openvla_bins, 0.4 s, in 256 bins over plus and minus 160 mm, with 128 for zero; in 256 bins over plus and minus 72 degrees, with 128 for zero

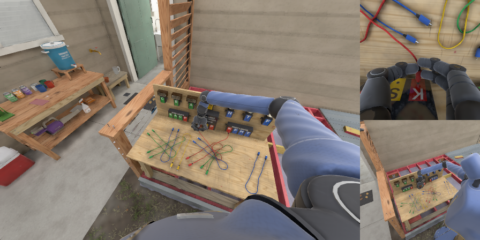R 168 88 1094, 1 65 76, -94 -26 23, 0, tips 0 -15 159, 15 4 160, -15 12 161. Camera 914, 0 -69 -72

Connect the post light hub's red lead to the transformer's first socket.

130 123 132 128 128 128 0 128 128 128 128 128 128 128 128 128
